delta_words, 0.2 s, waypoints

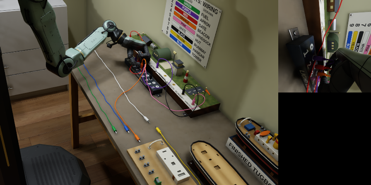R 110 861 1373, 40 61 -69, 88 -5 47, 8, tips 22 37 129, 24 76 131, 8 52 90, -13 49 78. Base. Camera 916, 6 60 79, 99 -10 0

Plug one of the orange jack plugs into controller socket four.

R up 6 near 3 tipnear 1 tipleft 1 open 1t500499500i500500500m501500499r500500501 B500500500
